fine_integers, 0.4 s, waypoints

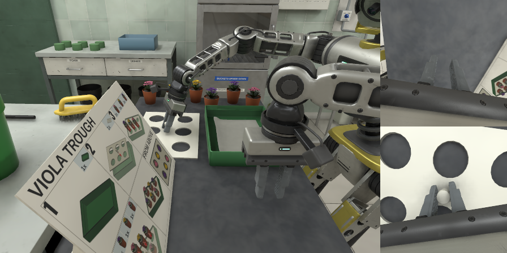R 646 -179 23, 33 7 -94, 20 -98 0, 21. L 469 320 151, 0 0 -100, 99 -12 0, 25. Base. Camera 658 640 466, -11 -87 -47, -99 12 1
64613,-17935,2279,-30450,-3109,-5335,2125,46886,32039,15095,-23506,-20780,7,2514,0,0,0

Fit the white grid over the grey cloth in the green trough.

64487,-17943,9179,-30452,-3102,-5351,30,46863,32045,15100,-23505,-20784,13,2514,5,11,4
